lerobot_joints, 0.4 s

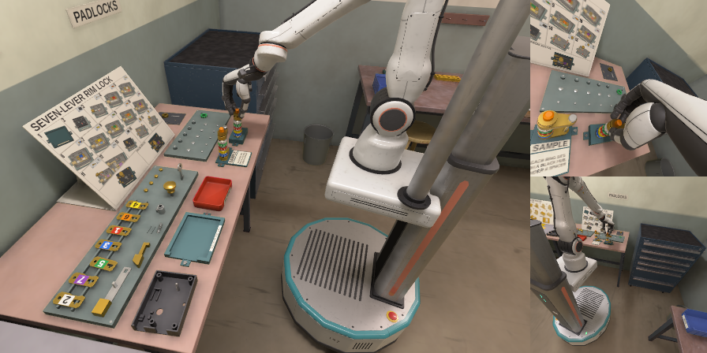R joints -4 -2 130 -53 26 57, 574 -4 947, 4 -2 -100, 93 -36 4, 19, tips 21 46 176, 34 85 178, 8 87 178, -14 61 80, -31 59 73. Torso joints 476. Base. Camera 148 850 1443, 26 -72 -65, -93 -36 3
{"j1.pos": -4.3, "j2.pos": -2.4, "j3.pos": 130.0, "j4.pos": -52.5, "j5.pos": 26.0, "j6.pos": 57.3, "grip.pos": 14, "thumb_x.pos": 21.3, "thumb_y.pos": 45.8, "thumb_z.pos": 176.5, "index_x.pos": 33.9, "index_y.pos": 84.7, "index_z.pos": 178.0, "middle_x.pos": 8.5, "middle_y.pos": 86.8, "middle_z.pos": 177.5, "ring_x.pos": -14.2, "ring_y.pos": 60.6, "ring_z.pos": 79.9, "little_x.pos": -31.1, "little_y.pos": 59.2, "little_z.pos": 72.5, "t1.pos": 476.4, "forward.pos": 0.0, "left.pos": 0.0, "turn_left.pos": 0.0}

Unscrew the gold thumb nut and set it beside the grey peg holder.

{"j1.pos": -8.5, "j2.pos": -0.6, "j3.pos": 127.2, "j4.pos": -60.8, "j5.pos": 38.8, "j6.pos": 71.2, "grip.pos": 15, "thumb_x.pos": 21.2, "thumb_y.pos": 44.9, "thumb_z.pos": 176.4, "index_x.pos": 34.1, "index_y.pos": 86.1, "index_z.pos": 178.4, "middle_x.pos": 8.5, "middle_y.pos": 87.0, "middle_z.pos": 176.7, "ring_x.pos": -14.8, "ring_y.pos": 60.3, "ring_z.pos": 80.1, "little_x.pos": -30.2, "little_y.pos": 58.4, "little_z.pos": 72.4, "t1.pos": 476.4, "forward.pos": 0.0, "left.pos": -0.1, "turn_left.pos": 0.0}
